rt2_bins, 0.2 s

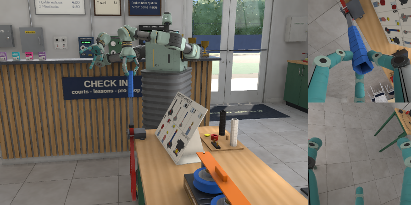R 391 -410 441, 81 7 -59, 3 -100 -8, 142, tips 0 -82 147, 71 41 147, -71 41 147. L 549 -24 387, 23 20 -95, -55 84 5, 30, tips 0 24 146, 19 -11 146, -19 -11 146. Base. Camera 1853 718 598, -88 -40 -25, -41 91 -1

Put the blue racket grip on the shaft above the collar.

0 128 128 128 128 128 128 0 128 128 128 128 128 128 128 128 128 128 128 117 128 128 128 229 128 128 128 128 128 128 128 128 128 128 128 128
